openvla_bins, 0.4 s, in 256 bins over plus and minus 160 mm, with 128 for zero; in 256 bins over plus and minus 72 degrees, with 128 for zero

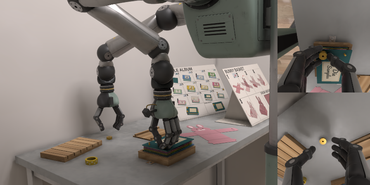R -125 143 1292, 5 99 14, 92 -10 37, 44, tips 0 -32 145, 23 30 147, 0 30 146, -23 30 146. L 83 165 1007, 4 99 14, -70 -8 71, 19, tips 0 17 145, 23 -12 146, 0 -20 147, -23 -12 145. Base. Camera 376, -4 -99 -14

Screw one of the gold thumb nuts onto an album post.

128 128 128 128 128 128 89 128 128 128 128 128 128 128 128 128 128 128 128 129 128 129 131 214 140 8 128 129 128 128 128 128 128 127 129 128 127 129 128 128 128
